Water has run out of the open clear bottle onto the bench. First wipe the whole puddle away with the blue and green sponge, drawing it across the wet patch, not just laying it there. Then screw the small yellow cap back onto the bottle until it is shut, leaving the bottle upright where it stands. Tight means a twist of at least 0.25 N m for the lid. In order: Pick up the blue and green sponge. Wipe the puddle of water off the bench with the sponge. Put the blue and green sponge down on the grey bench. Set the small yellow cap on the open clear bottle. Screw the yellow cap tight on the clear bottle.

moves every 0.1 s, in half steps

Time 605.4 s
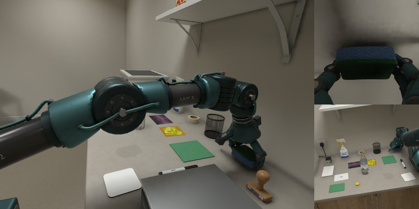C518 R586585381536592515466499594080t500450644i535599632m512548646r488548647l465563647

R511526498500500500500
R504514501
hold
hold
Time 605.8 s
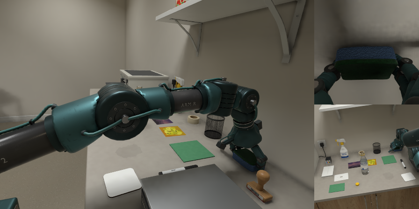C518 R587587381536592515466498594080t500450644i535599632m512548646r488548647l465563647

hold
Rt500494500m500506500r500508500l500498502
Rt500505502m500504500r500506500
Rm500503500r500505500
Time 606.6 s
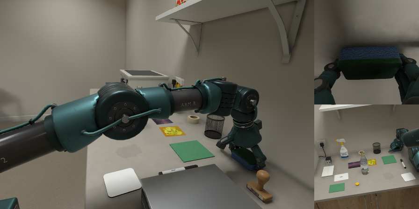C518 R587587381536592515466498594089t500451647i535599632m512557647r488559647l465564648

Rt500496501m500502500r500503500
Rt500495501r500503500l500503500
Rt500494501m500501501r500503500l500502500
Rt500494501m500501501r500503500l500502500
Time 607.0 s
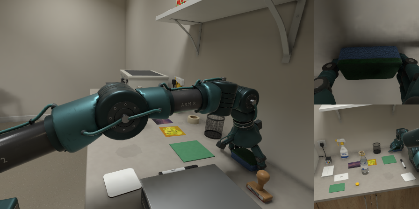C518 R587587381536592515466498594096t500446648i535599632m512559647r488562647l465568648

Rt500494500m500502500r500503500l500503499
Rt500493500m500503500r500503500
R498496499t500493500m500503500r500503500l500503500
R496490499t500493499r500503500l500502500
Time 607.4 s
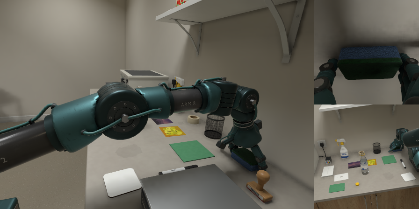C518 R587587381536592515466498594108t500438648i535599632m512563647r488566647l465571647

R492476497t500492499m500503500r500503500l500502500
R487464495t500492498r500503499l500502499
R479452495t500492498m500503500r500504499l500502499
R473450493t500492498m500503500
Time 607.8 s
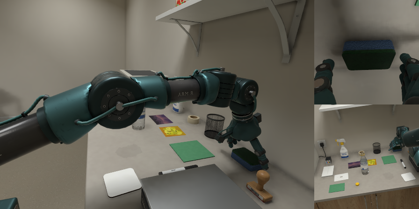C518 R584580380537592515466498594120t500430647i535599632m512566647r488570647l465573647

R477462494t500493498m500503500l500501500
R487480495t500493497m500503500r500502500
Rm500503499r500502500
Rm500504499r500502500
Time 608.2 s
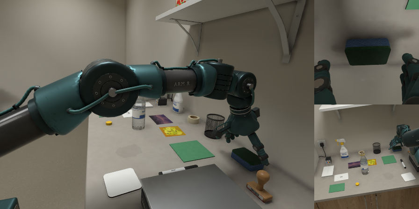C518 R582576379536592515466498594126t500424644i535599632m512570647r488573646l465574647

Rr500503499
R498498499t500502500i500473515m500498500r500497500l500498500
R484488503499498502500t500506500i500470514m500493500r500493500l500495500
R465476509497496501500t500509501i500471511m500490500r500490501l500492500
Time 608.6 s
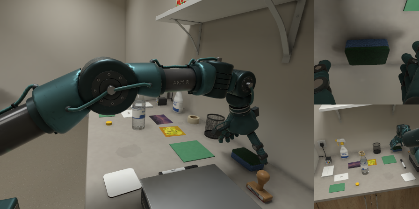C518 R580574380536592515465499594122t500427644i535575645m512567647r488569646l465570647

R443472518495490502500t500511500i500482503m500490500r500490500l500490500
R424476522494482504500t500509500i500487501m500490500r500490500l500490500
R406482527494480506500t500508500i500488500m500489500r500489500l500490500
R394482531494478506500t500506500i500489500m500489500r500489500l500489500
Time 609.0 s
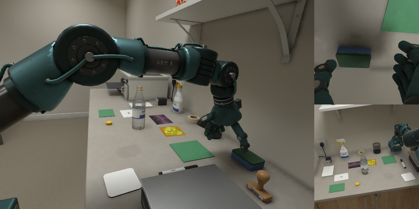C518 R565570384532594515455501589100t500437645i535557646m512554647r488556647l465557647

R386484535494480506500t500506500i500489500m500495500r500489500l500489500
R387484533494480506500t500506499i500494500m500495500r500495500l500496500
R387486533493480508500t500508499i500495500r500496500l500496500
R387486533493480508500t500510499i500497500l500497500
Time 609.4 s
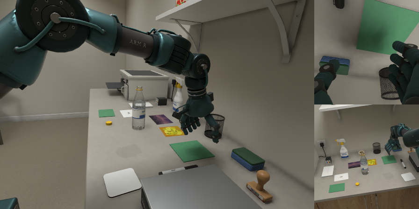C518 R545568389527595515445503583088t500442645i535550646m512549647r488549647l465550647

R387486533493480508500t500501500i500498500l500499500
R387484533495480507500t500504500i500496500m500497500r500497500l500497500
R389484533495480507500t500502500i500499500m500499500r500499500l500498500
R388484535495480507500t500506500
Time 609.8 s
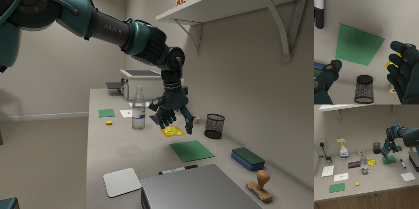C518 R521564397521597514433503574082t500446645i535546646m512546647r488546647l465547647

R388486535494480506500t500506500i500499500m500499500r500499500
R390488536493478508500t500502500i500501500m500501500r500501500
R389490540493476508500t500502500
R390490542493476508500
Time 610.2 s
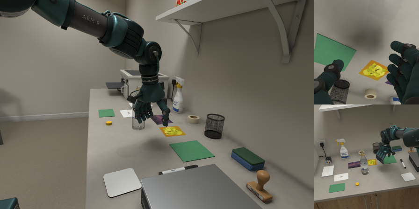C518 R499562404515598513422503563079t500450645i535547646m512547647r488547647l465547647

R389492544493476508500
R393494547493474508500
R396496551493474508500
R396500555494478506500
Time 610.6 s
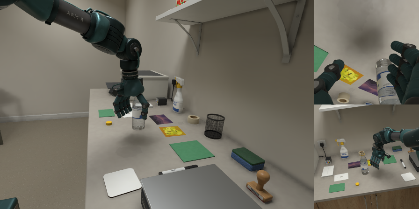C518 R478561413508599510413503549079t500450645i535547646m512547647r488547647l465547647

R398504562494482506500
R402508568494484504500
R414514576496484505500
R420522584496482505500
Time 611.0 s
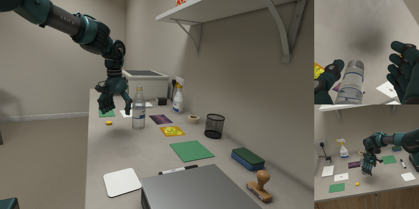C518 R460563426505600507408502539079t500450645i535547646m512547647r488547647l465547647

R434530592494482504500
R441536598492480504500
R450540595492478504500
R455542588494478504500
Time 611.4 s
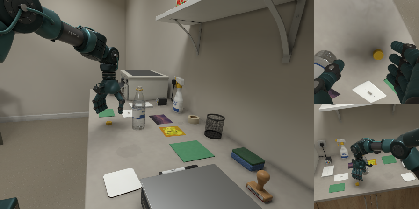C518 R448570444502600502403501526079t500450645i535547646m512547647r488547647l465547647

R467546565494482504500
R479550543497488503500
R491548520
R497538508
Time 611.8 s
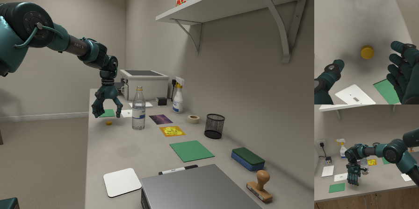C518 R444579452500600500402500519079t500450645i535547646m512547647r488547647l465547647

R500522500500498500500
hold
hold
hold
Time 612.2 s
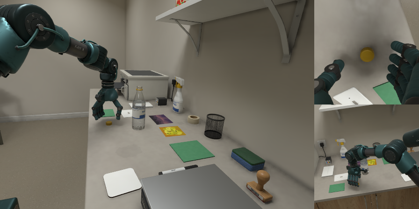C518 R444581452500600500402500518079t500450645i535547646m512547647r488547647l465547647

R500502500t500504500i500496500m500496500r500496500l500497500
R500506500t500507500i500493500m500493500r500493500l500494500
R500510500t500510500i500490500m500490500r500490500l500491500
R501512498t500510500i500489500m500489500r500489500l500489500
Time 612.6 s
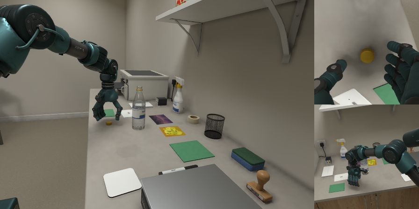C518 R444582452500600500402500518068t500455645i535541646m512541647r488541647l465542647

R501512498t500509500i500489500m500489500r500489500l500488500
R500512500t500509500i500495500m500495500r500495500l500495500
R500512500t500504500i500495500m500495500r500496500l500495500
R500512500t500505500
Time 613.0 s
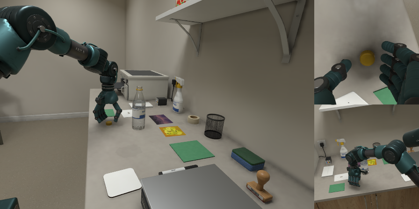C518 R444584452500600500402500518051t500463645i535532646m512532647r488532647l465533647

R500512500t500501500i500499500m500499500r500499500l500499500
R500512500t500505499i500499500m500498500r500498500l500498499
R500512500t500503500m500499500r500499500
R500512500i500499500
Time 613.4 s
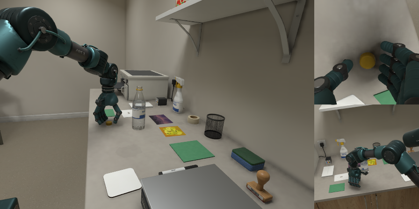C518 R444587451500600500402500518045t500466644i535530647m512530647r488530647l465530646

R500514500t500506499i500497500m500498500r500497500l500498500
R500514500t500501500i500499500m500501500r500499500l500501500
R500512500i500501500m500501500
R500512500i500501500m500501500r500501500
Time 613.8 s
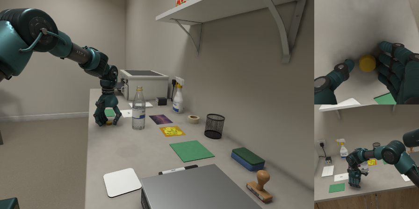C518 R444589451500600500402500518042t500468644i535529646m512529646r488529646l465530646

R500500500
Ri500501500r500502500
hold
Rr500501500
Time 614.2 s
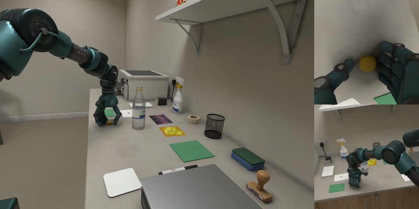C518 R444589451500600500402500518043t500468644i535530646m512530647r488530646l465530646

hold
hold
Rt500503500i500498500m500497500r500498500l500498500
Rt500506500i500494500m500494500r500494500l500494500
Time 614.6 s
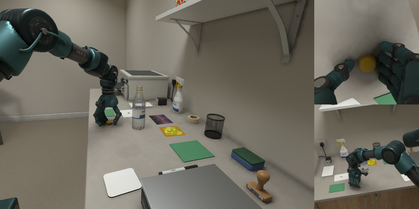C518 R444589451500600500402500518042t500469644i535529646m512529647r488529646l465529646

Rt500510500i500491500m500491500r500491500l500491500
Rt500512500i500489500m500489500r500489500l500489500
Rt500503500i500500501m500499500r500499500l500500501
Rt500505499i500499500m500498500r500499500l500499500
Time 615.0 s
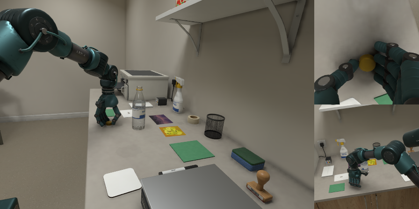C518 R444588451500600500402500518027t500476645i535521647m512521647r488522647l465522647

Rt500506498i500499499m500498499r500498499l500499499
hold
Rt500506498i500497499m500497499r500496499
hold
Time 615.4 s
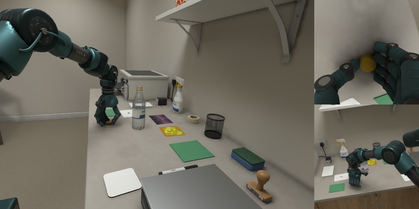C518 R444589451500600500402500518025t500479644i535519646m512521646r488522646l465520646

Rl500499500
Rt500504499
hold
R502498501
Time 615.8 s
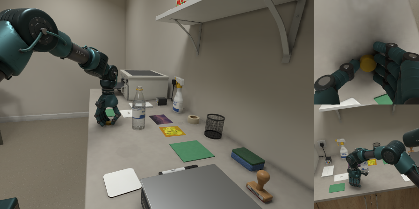C518 R444589451500600500402500518025t500479644i535519646m512521646r488522646l465520646

R504482499500498500500
R507460498500494500500
R511430498502488501500
R516408497503484499500
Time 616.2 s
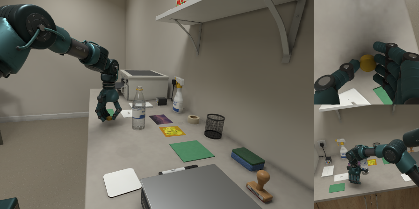C518 R446579451500600500401500512025t500479644i535519646m512521646r488522646l465520646

R520390498503480499500
R518382498501478498500
R520378496500478500500
R521378495500478500500
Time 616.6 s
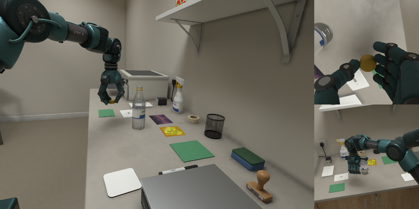C518 R450557451500600501400501498025t500479644i535519646m512521646r488522646l465520646

R525380494500476500500
R529380495501474498500
R538386494503474497500
R548390491506478496500
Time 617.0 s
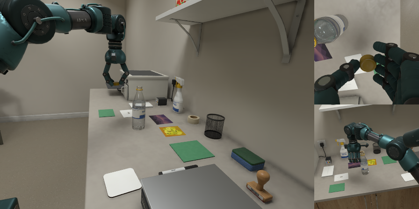C518 R456533449502600503402502481025t500479644i535519646m512521646r488522646l465520646

R568404488506478494500
R586426485506476494500
R595472482504474495500
R591514483501474496500
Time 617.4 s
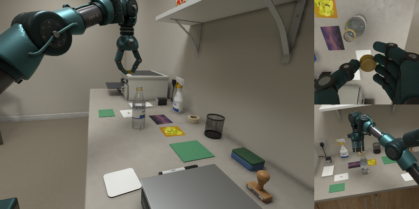C518 R472522446504600507406506466025t500479644i535519646m512521646r488522646l465520646

R576544488499478497500
R558548491496484499500
R538542494496488501500
R527532497493492502500
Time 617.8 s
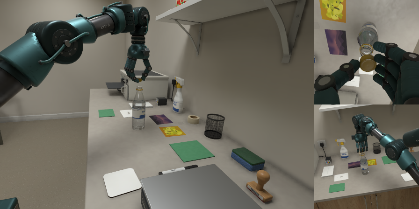C518 R482530445503600506411506456025t500479644i535519646m512521646r488522646l465520646

R513516500495496502500
R506508500
hold
hold
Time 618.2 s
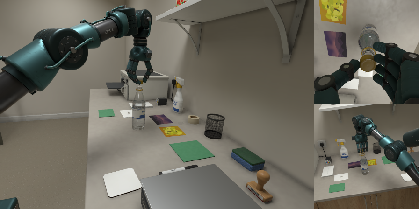C518 R483532445503600504411504455025t500479644i535519646m512521646r488522646l465520646

hold
R500512500497500501500
R500522500495500502500
R500520500
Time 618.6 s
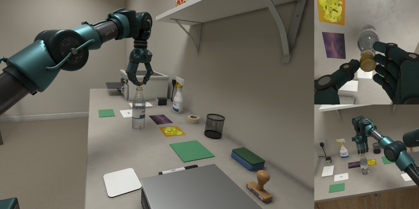C518 R483534445502600502411502455025t500479644i535519646m512521646r488522646l465520646

R500508500
hold
hold
hold
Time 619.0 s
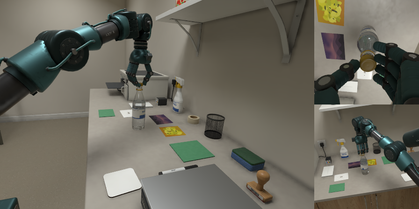C518 R483535445501600502411502455025t500479644i535519646m512521646r488522646l465520646

hold
R500502500
R500504500
R500504500499500502500
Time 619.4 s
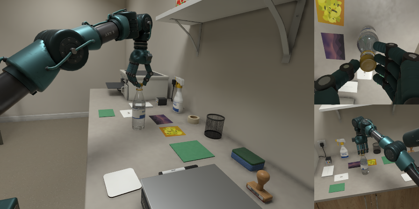C518 R483535445501600502411502455025t500479644i535519646m512521646r488522646l465520646

R500506500
R499508502
R500506500
R500506500
